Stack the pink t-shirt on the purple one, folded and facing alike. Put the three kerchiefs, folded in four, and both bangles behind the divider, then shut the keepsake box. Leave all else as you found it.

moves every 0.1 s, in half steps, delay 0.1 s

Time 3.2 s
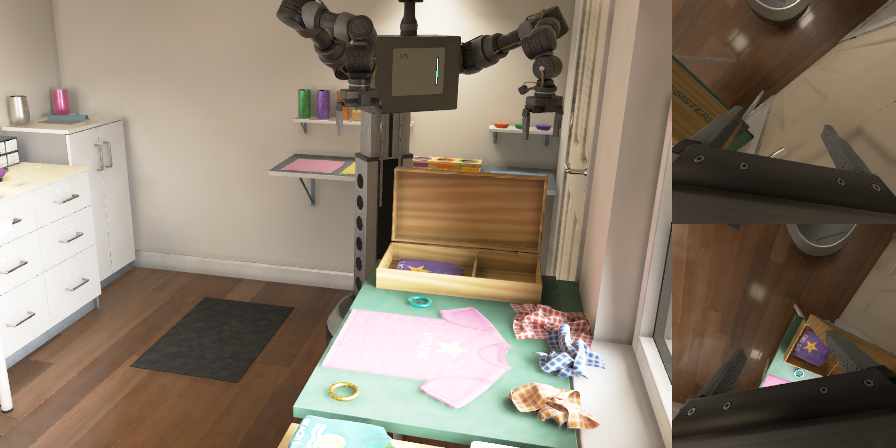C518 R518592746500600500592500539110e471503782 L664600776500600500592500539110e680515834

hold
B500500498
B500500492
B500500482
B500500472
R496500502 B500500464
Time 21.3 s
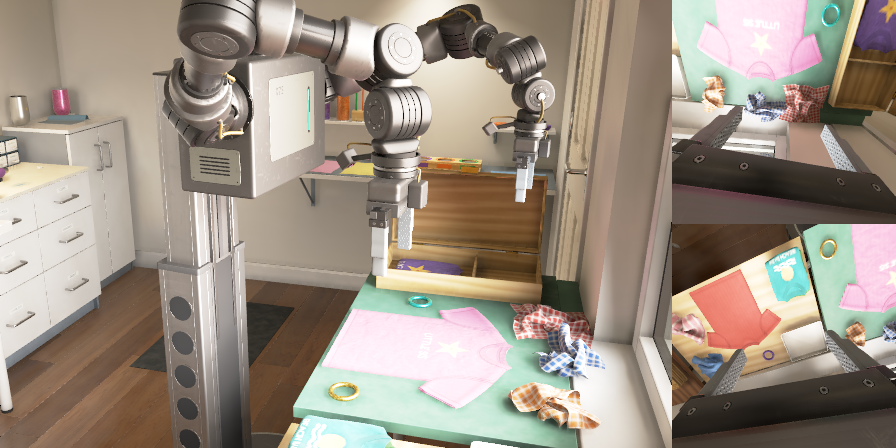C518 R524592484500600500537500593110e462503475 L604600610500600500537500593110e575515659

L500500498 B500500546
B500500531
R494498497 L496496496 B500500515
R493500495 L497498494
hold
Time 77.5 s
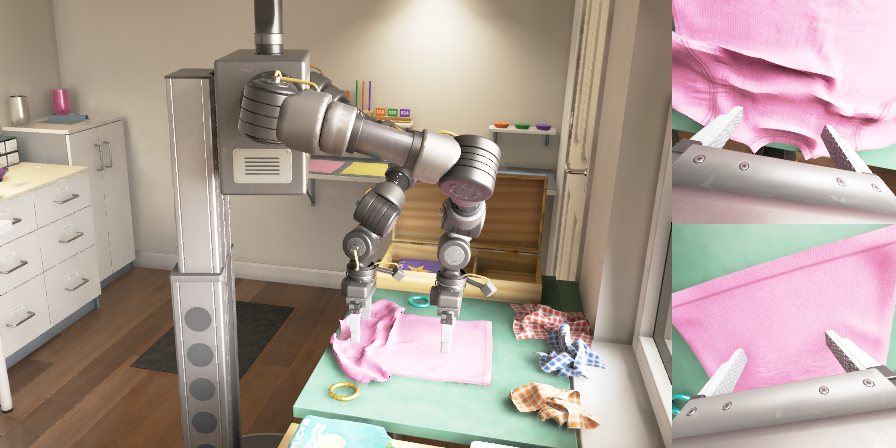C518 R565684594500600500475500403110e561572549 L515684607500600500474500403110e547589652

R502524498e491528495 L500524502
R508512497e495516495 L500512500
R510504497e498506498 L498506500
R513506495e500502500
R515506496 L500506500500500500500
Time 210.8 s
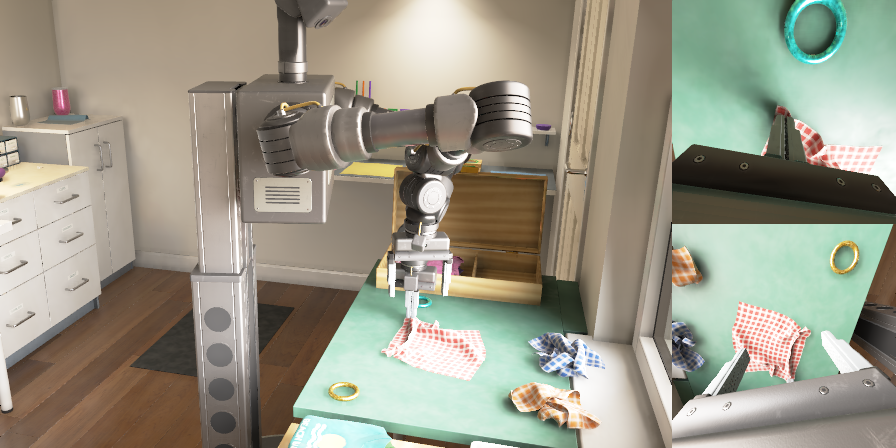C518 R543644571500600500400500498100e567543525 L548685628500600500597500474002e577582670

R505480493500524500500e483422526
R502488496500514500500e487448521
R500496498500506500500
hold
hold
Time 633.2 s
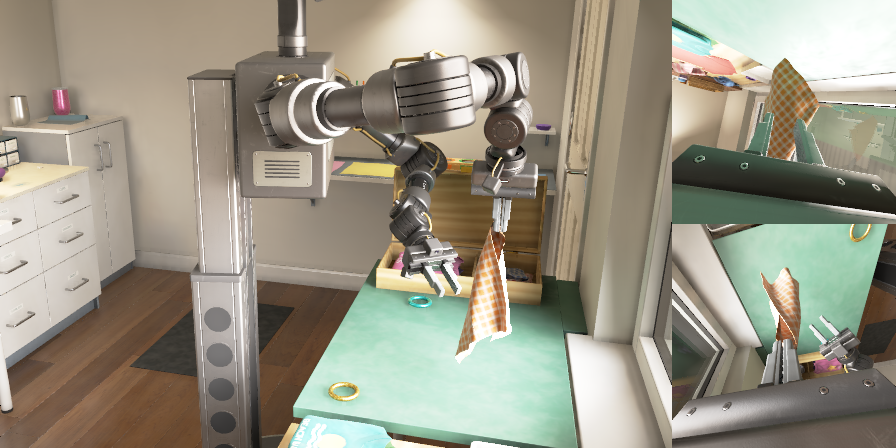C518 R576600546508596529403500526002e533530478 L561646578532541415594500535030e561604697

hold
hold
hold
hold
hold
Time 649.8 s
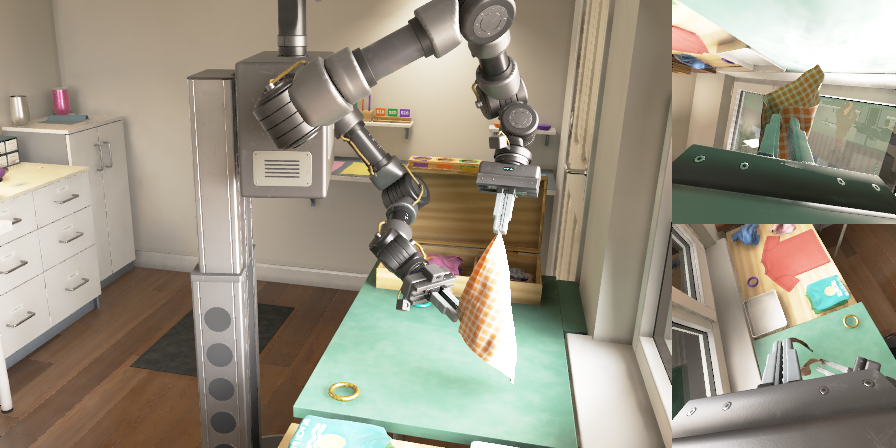C518 R575601543476579444408500539002e561501551 L564651559551531420584500554013e547620675

hold
L500500500500500500497
hold
L500500500500500500497
hold
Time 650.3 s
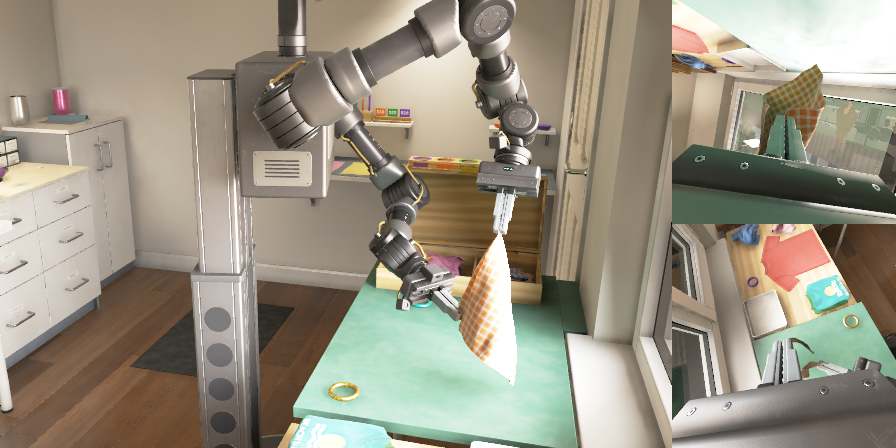C518 R575601543476579444408500539002e561501551 L564651559551531420584500554002e547620675

hold
L500500500500500500505
hold
hold
hold
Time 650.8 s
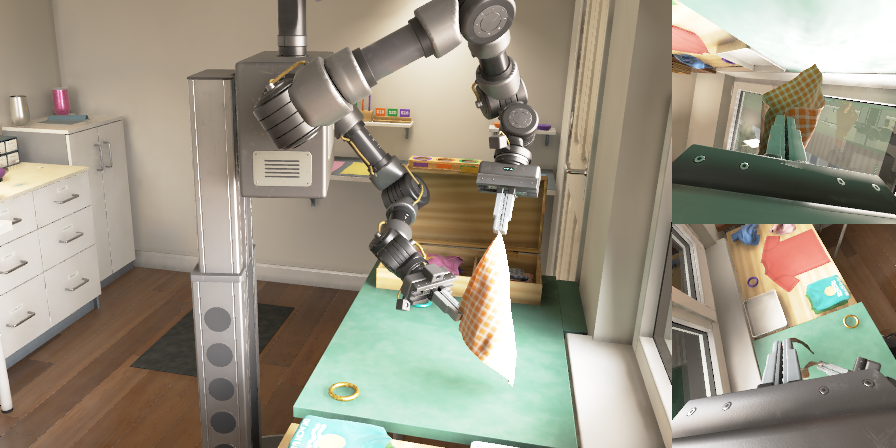C518 R575601543476579444408500539002e561501551 L564651559551531420584500554002e547620675

hold
hold
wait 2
L500498502
R498502502502500500500 L502496504502502500500
R497504506504498498500 L505492511506504503500
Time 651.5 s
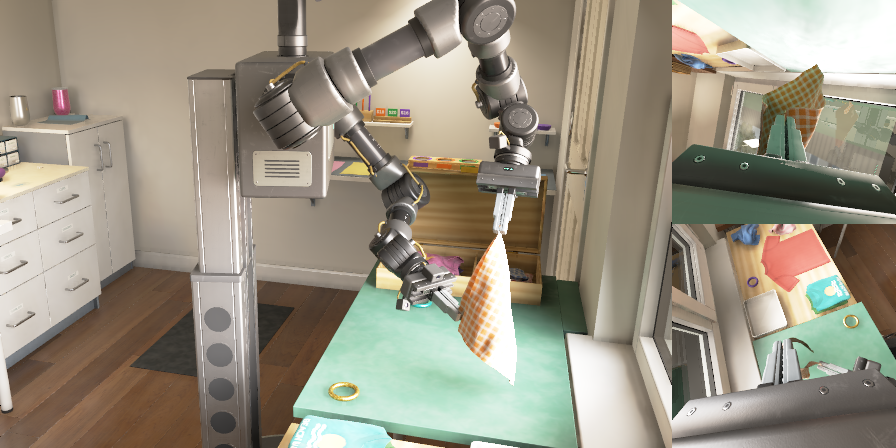C518 R575601543476579444408500539002e561501551 L564651559551531420584500554002e547620675

R497504508508498497500 L506488519509508505500
R497506512513496495500 L509482529513512508500e548456538
R496508514517496496500 L513478540519516510500
R496510516517496494500 L515472544523518511500
R496512518519496492500 L516470548525520511500
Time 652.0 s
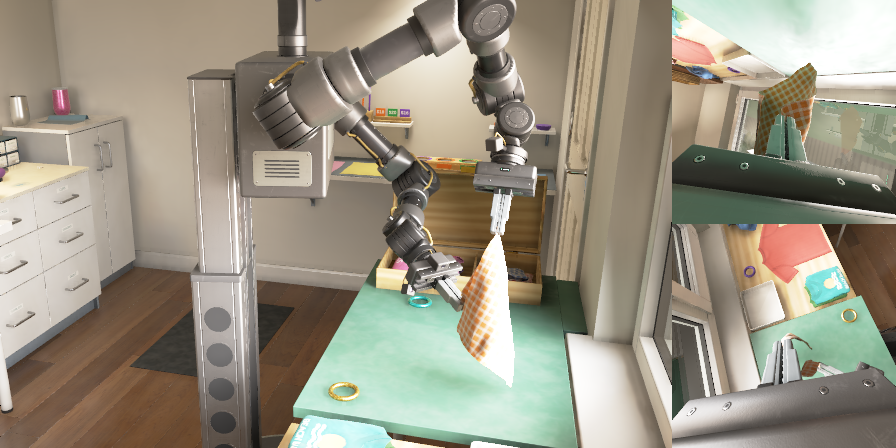C518 R575602545480584450407500537002e560500546 L566648565543541420588499547002e556612683

R494512519519496492500 L516468550525520511500
R494512519519496494500e493506453 L516470550525520511500e557406527
R494512519519496494500e498514451 L516470552527520509500e554398518
R494512519519496494500e498516451 L516468552527520509500e549396512
R496512520517498494500e496512461 L516468552527518507500
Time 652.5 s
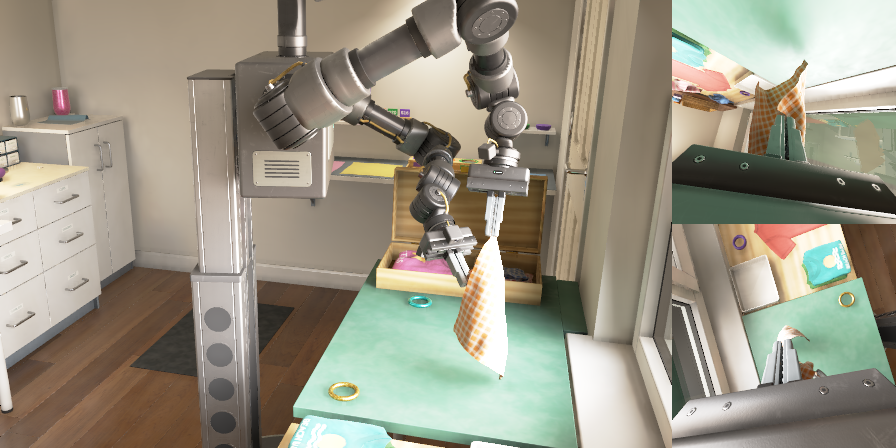C518 R573605550487592463406500533002e558500535 L570640577526560425595498532002e570590692

R493510521517498494500e496512469 L516468552527518507500
R493510521517496494500e494510465 L516466554528520505500
R493510521517496496500e496518461 L516466552528520505500
R495512522517498496500e498524462 L516466552528520505500
R495512522517498496500e498524462 L516468552528518505500
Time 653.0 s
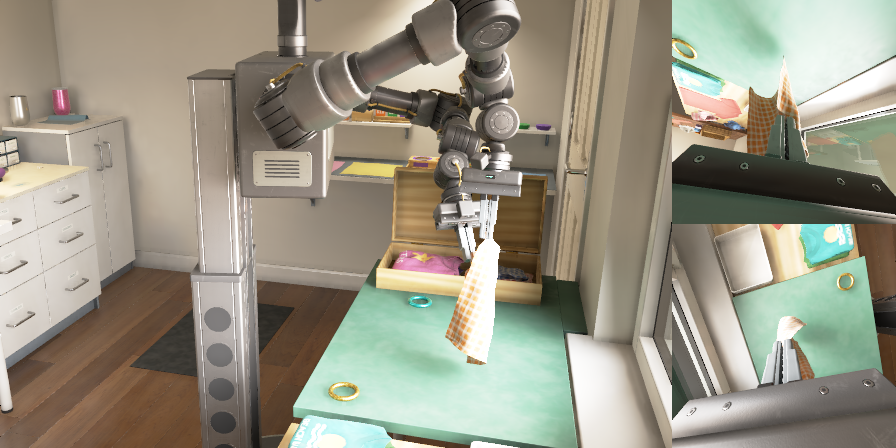C518 R572608555492597478405499530002e557505523 L574631592510579439599498514002e578563694

R495510524519498496500e496520463 L518468554528520505500
R493510523519496496500 L516470556528520505500
R493510527519498496500 L515470558528522503500
R493512527521498496500 L515472560528522501500
R495512528520498498500 L515472560528522501500
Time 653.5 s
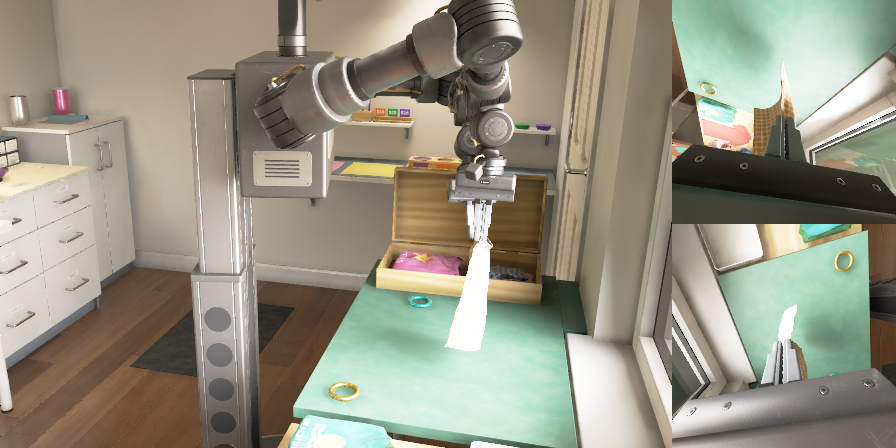C518 R571611561496600492404498528002e556509517 L578624605499590457600500498002e579549695

R495512526520498498500 L515474558528520501500
R495510526518498498500 L514474556526520501500
R493510525518498498500 L514476554524520501500
R495508522514498498500 L511478544520516500500
R496506516512500499500 L508484531516512500500
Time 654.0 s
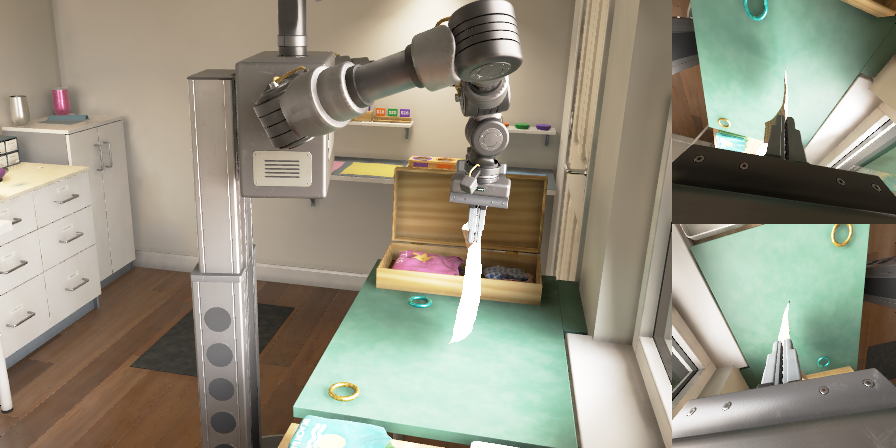C518 R569614567498600509404495526002e555514510 L582617619493597479598503480002e579535693

R497504508 L504492519510508499500
R498502504504500500500 L503496510
L502500504502500500500
R500498502
hold
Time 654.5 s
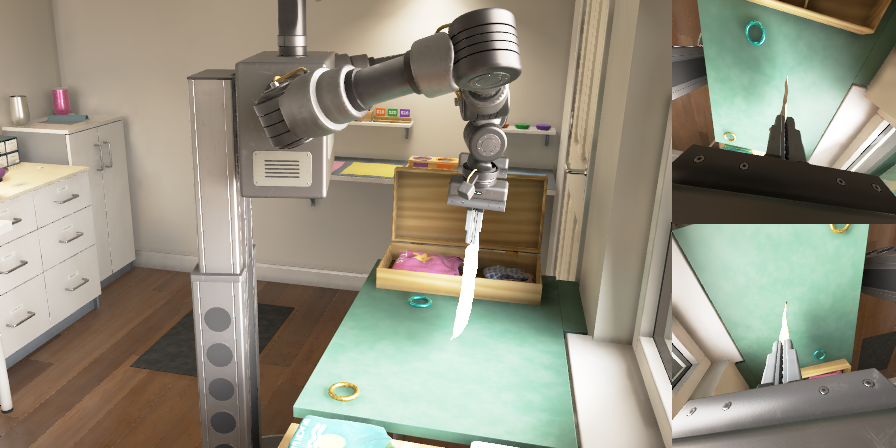C518 R569615570498599515404494526002e555517507 L583615624492599487597505475002e578531691

hold
hold
R500500500
hold
hold
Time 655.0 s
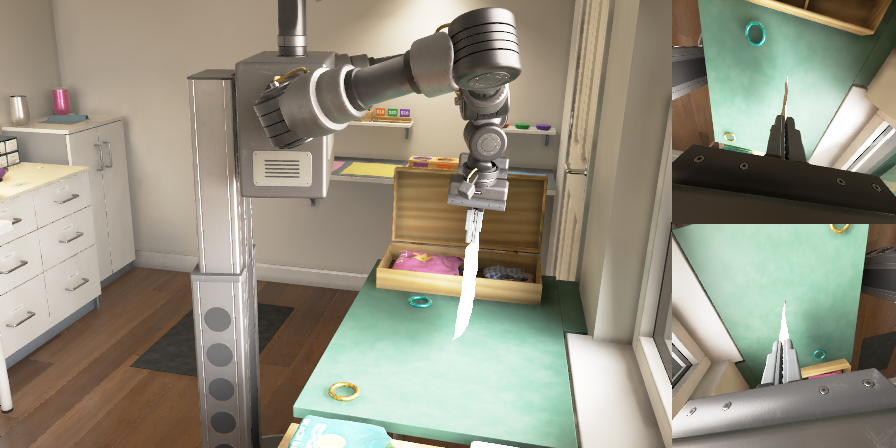C518 R569614570498599515404494526002e555517507 L583615624492599487597505475002e578531691

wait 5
R498502500 L498500502
R496504502 L496502502
R490510503 L490510503e500500502
R483516504 L483516504
R477522505 L477522507500500502500
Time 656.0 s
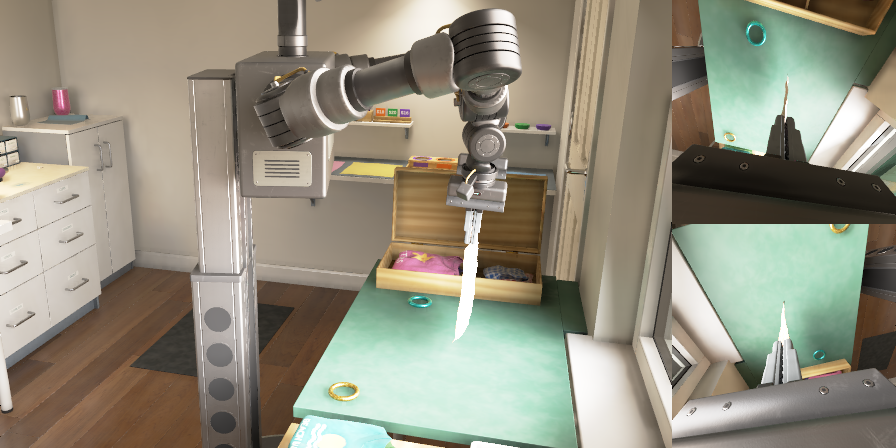C518 R568615570498599515404494526002e555517507 L582616624492599488597505475002e578531691

R473526505500500502500 L473526511
R471528507 L473528511
R471528507500500502500 L475528509502500502500
R475528505502500502500 L477530507
R481530504502500504500e509520505 L479530506502502504500
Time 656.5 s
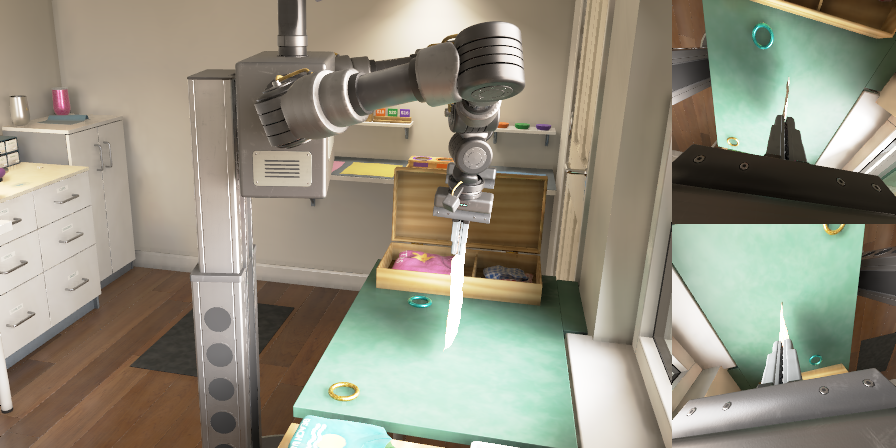C518 R561622571497599515404493526002e557522508 L576622627491599488597506475002e579536693

R488532503502500504500 L486532502
R494532501502500504500 L494534501500500504500
R502530498 L506532501500500504500
R513528495502500502500 L512528497
R521526494 L521524494
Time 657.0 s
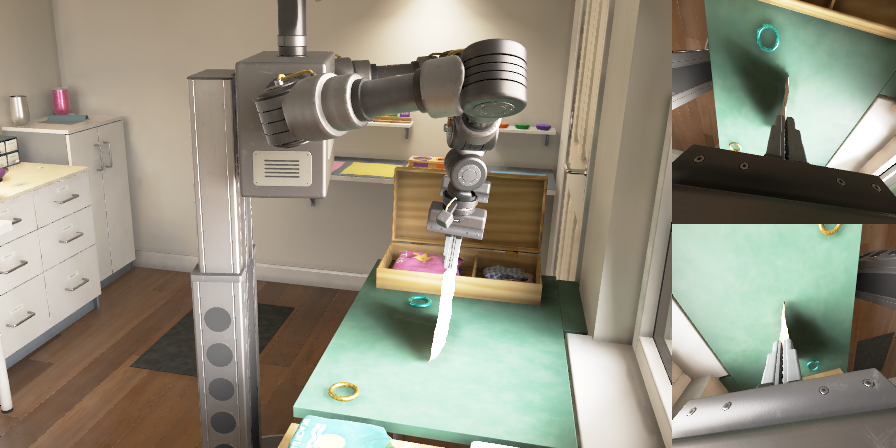C518 R559630572494599516404490526002e559529509 L573631627487598488596509474002e579542693

R527524491 L527522493502500500500
R531522492 L531522492
R533522492 L533524492
R531526492 L533526492498500498500
R531530492498500498500 L533528492
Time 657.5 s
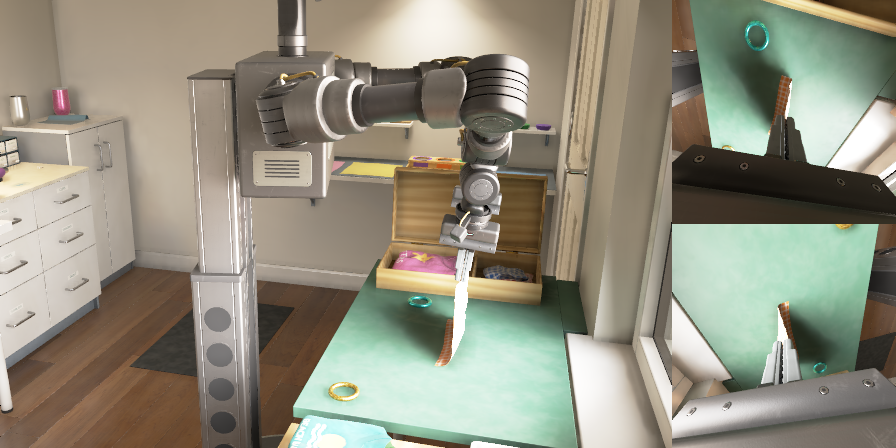C518 R567637570493598516404489525002e560535508 L581637625486598489596510474002e580547688

R531530492 L531530492
R531530492498500498500e507516509 L531530492500500496500
R531530492498500498500e507516509 L531530492
R531530492500500496500e505518507 L531530492498498496500
R531530492500500496500e502530498 L531530492
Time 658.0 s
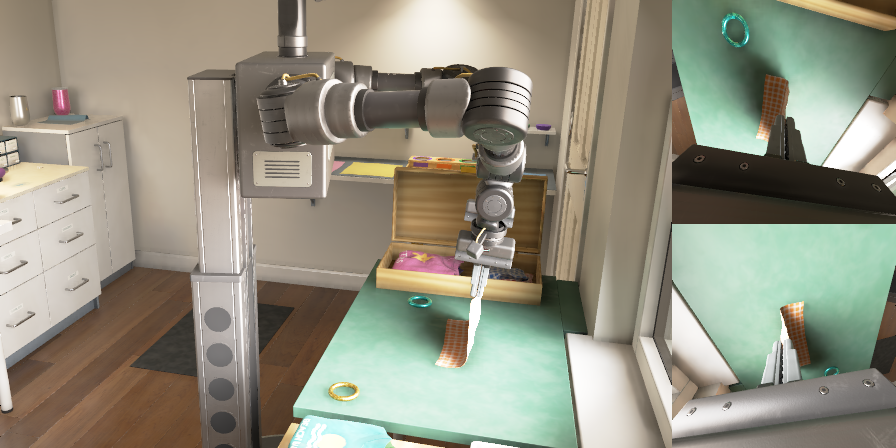C518 R574644568495599515404491525002e562539510 L589644623488599489596508474002e580551685

R531532492498500496500e501542494 L531530492498500496500
R531532492498500496500 L531532492
R531532492498500496500 L531532492498500496500
R531532492499500494500 L531532492499500494500
R529532493 L531532492499500494500
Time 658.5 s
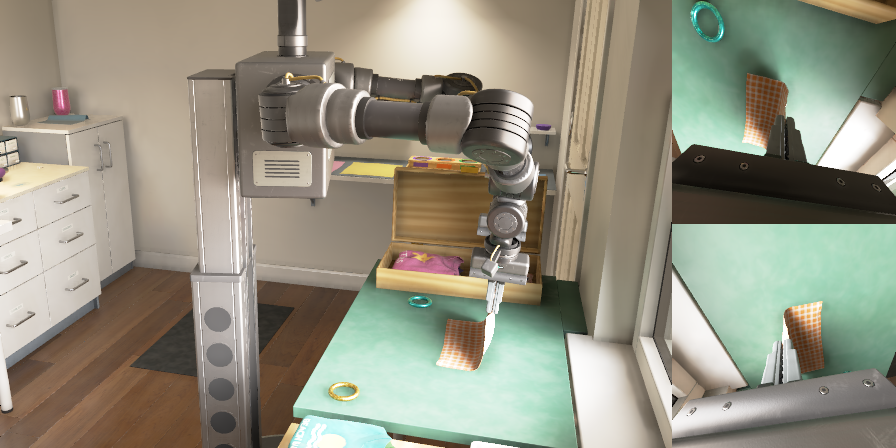C518 R583653565498599515403494526002e563548510 L597653621491599487597505475002e579558679

R529532491499500494500 L531532492499500494500
R529532491 L529530491499500494500
R527528491498500496500 L525528493
R523522495498500496500e496530498 L523524495498500496500
R515514496 L514516498
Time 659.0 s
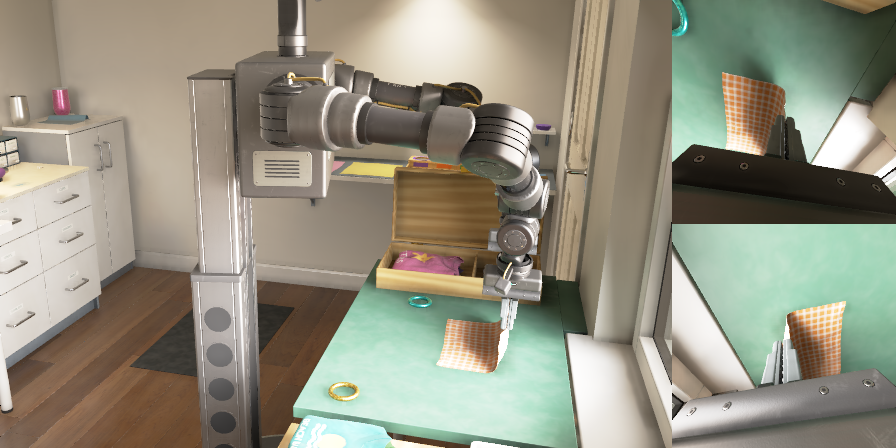C518 R589660564501599514403498525002e564553512 L604660619495599487597501474002e578562674

R506508497 L508508499
hold
R500500502 L500500500
hold
hold
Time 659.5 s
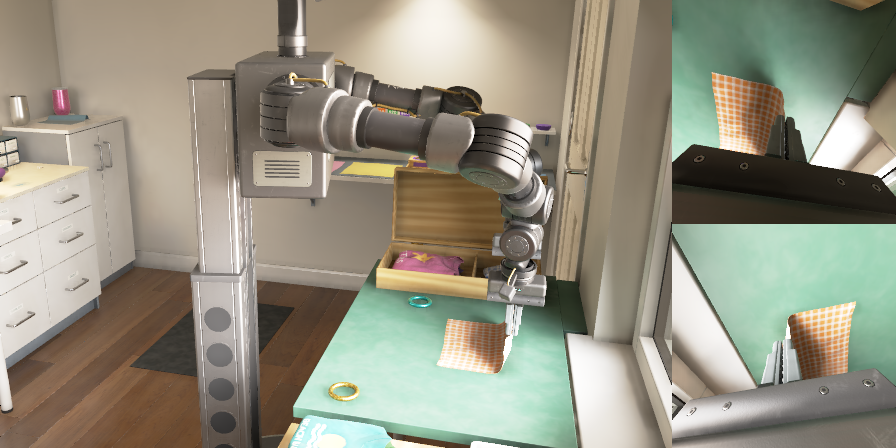C518 R591662563503599513403499525002e563556512 L606663619496599486597500475002e578564673

hold
hold
R498500500500500498500 L498500500
R494500501 L496500502500500498500
R485502504498500496500 L487502505499500494500e504492519
R479504506497500492500 L479502508497500492500
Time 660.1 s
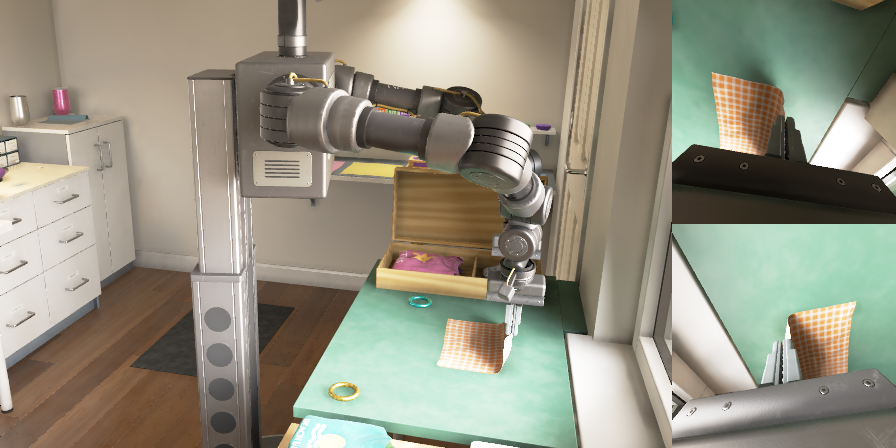C518 R591662563504599513403500525002e563557512 L606663619497599486597499475002e578564673

R471504509497502490500 L472502513497500490500
R464504512497502488500 L468504512495502487500
R462506514498500486500 L466506512495502487500
R462510512496500485500 L464508512496500485500
R465514510496500485500 L467512510498500486500
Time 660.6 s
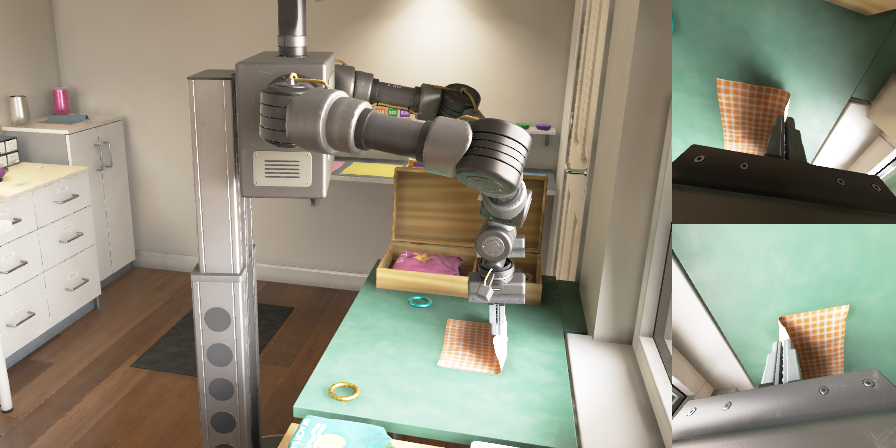C518 R583664566514598511404511526002e562559510 L599664622507598483596488474002e579564685

R465518510494500485500 L467516510498500484500
R467520510494500485500 L469520510498500484500
R469520508494500485500 L469520508496500483500
R469522508494500485500 L469524508498500484500
R471522509494500485500 L471522509498498484500
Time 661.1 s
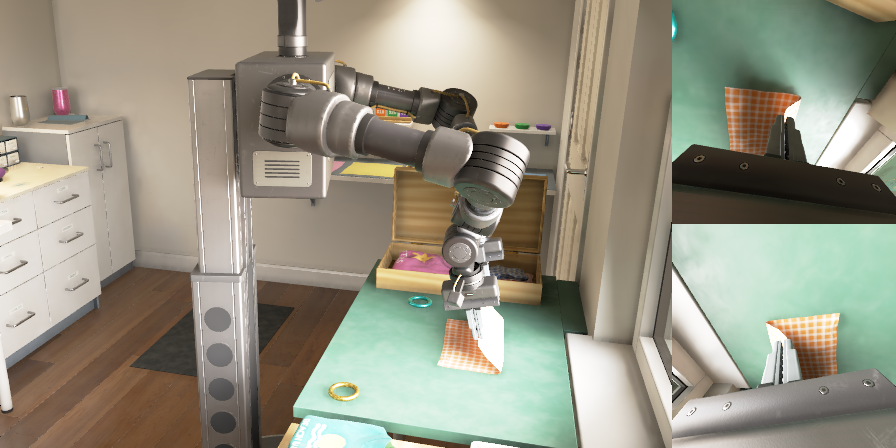C518 R575668568526596506406524525002e562565512 L591668624520596481594475475002e578568689

R471524507494502485500e497548522 L471524507498498486500
R473524507493502487500e497550524 L475524507500498486500
R475526507491502487500e502548532 L475526507500500486500
R477524505491500487500e503540541 L475524505500500486500
R477524505493500489500 L479524508499498488500
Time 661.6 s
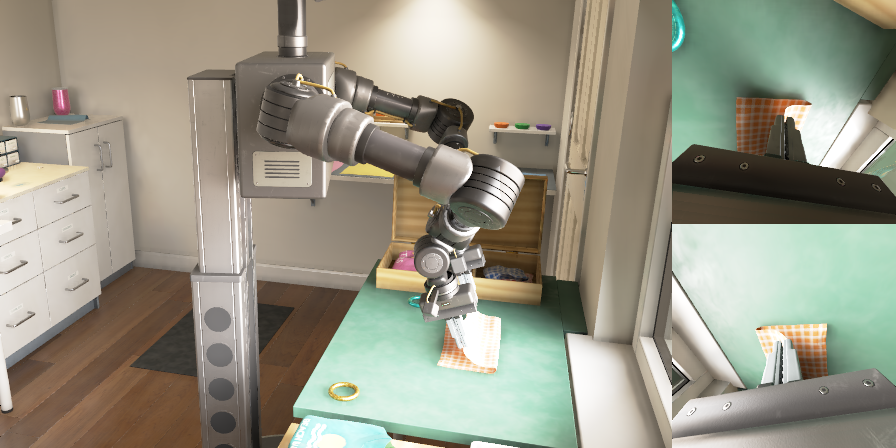C518 R568674570537593500410536525002e562576518 L584674625533592480590463476002e576575691

R479522506495502491500e494542532 L479522506499498488500
R481522506495502491500e494544532 L479522506501498490500
R481522504495502491500 L481522504501500490500
R483522504495502493500 L483522504501500492500e493518491
R483520504495502493500 L483520506501498492500e493520493
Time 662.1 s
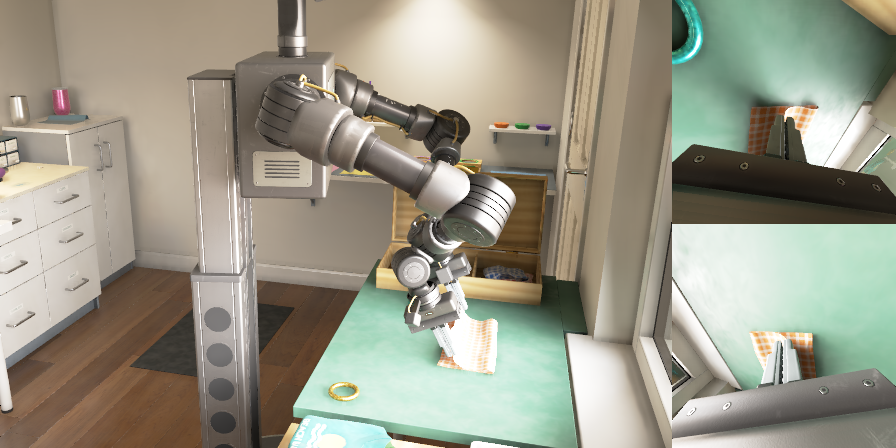C518 R563680571545589495414545523002e561586527 L579680627542589481586454477002e574582690

R485518504495502495500 L487516505501498494500e490522499
R487516505496500496500 L488516503501498494500e489528507
R494510501 L494510501e491522511
R496506500498500498500 L496506502e490520513
hold
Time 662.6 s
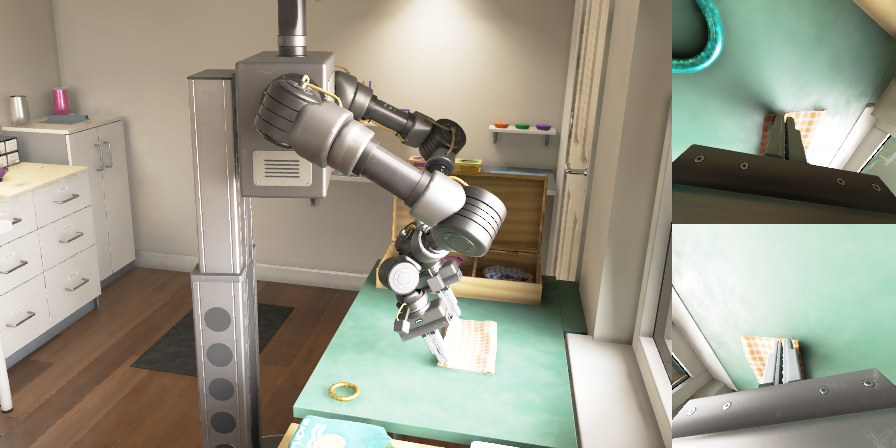C518 R560684572549587492416549523002e560593533 L576684628547587482584450478002e571588690

hold
hold
hold
R500500500500500500516 L500500500500500500516
hold
hold
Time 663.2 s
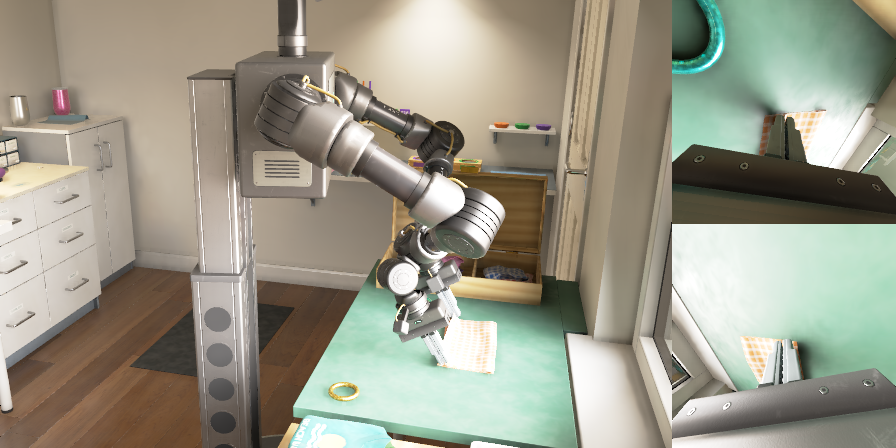C518 R560684572549587492416550523003e560593534 L576684628547586482584450478002e570589691

hold
hold
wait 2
R498498500 L498498500
R498496500 L498496500
R496494502 L496494502
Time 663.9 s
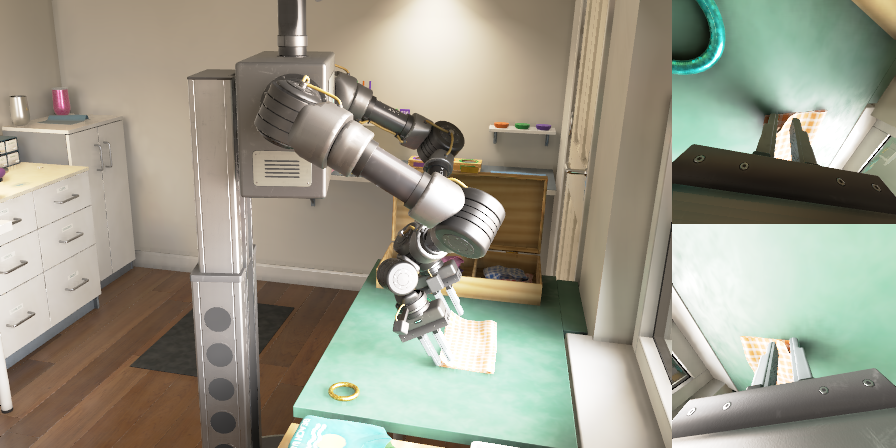C518 R559684572549587492416550522018e560593534 L576684628547586482584450478018e570589691

R494488503e504500515 L494488503
R488480503e515486540 L490480503
R485476506e532468570 L487476505
R485474506500500500500e537450593 L485474506
R490478503e530450590 L487478507
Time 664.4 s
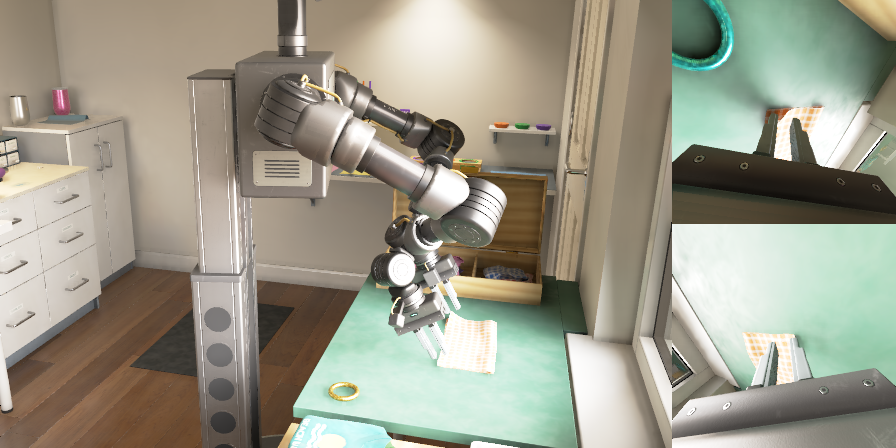C518 R557680573549587492416550523018e563591542 L573680629547586482584450478018e571588692

R494484497e517464560 L494486503
R496494498e508482533 L498494502
hold
hold
L500500500
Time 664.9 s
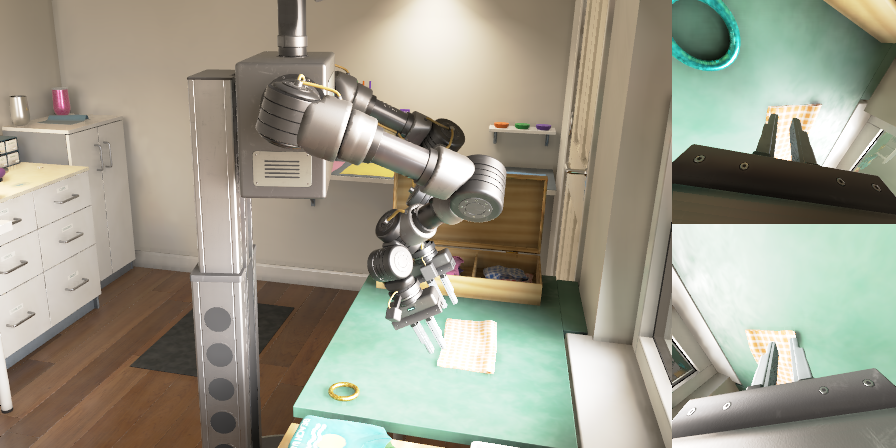C518 R556677573549587492416550523018e567583555 L572677629547586482584450478018e571588693

hold
L500500500500500500540
R498500500502502500500 L500500498500502500540
R498498498504502500500 L500498498500502500540
R498498498510504501500 L498496498502504500540
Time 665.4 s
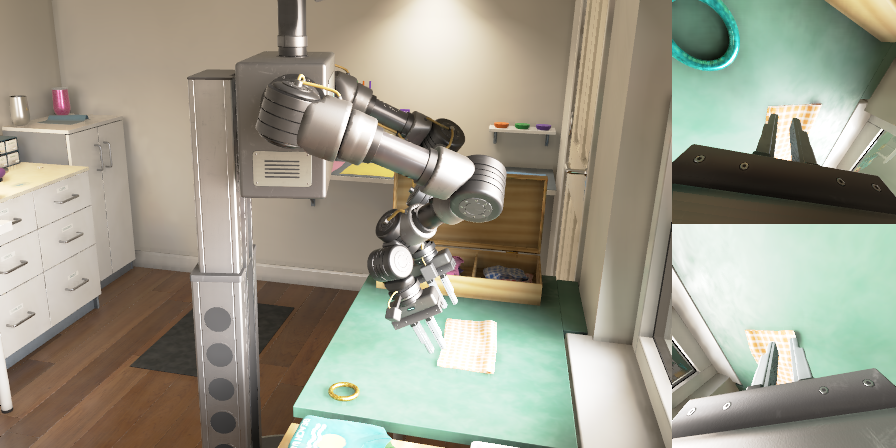C518 R555677573549587493416549524018e567583554 L572677629547586482583450477018e571587693

R496496500518506504500 L498494496504506502540
R494496499526510505500e490488378 L499492494505510505540
R492494497530512505500e471492335 L499490492507512505540
R494492497532514506500e449494315 L499490492507512505533
R496488500532514506500e430500323 L499490492507512505500
